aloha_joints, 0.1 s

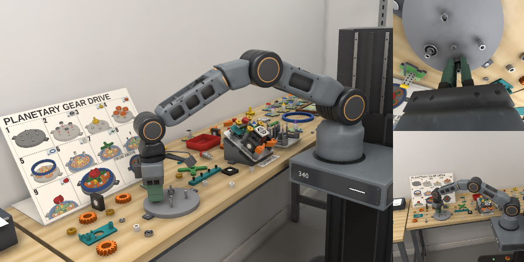R joints 21 57 59 0 64 17, 620 -216 32, 1 -1 -100, 61 79 0, 13. Torso joints 475. Base. Camera 1126 551 482, -63 -72 -29, -74 67 -7
[0.367, 0.989, 1.030, -0.005, 1.115, 0.292, 0.14, 0.475, 0.000, 0.000, 0.000]

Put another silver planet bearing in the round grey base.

[0.367, 0.987, 1.032, -0.004, 1.124, 0.292, 0.14, 0.475, 0.000, 0.000, 0.000]
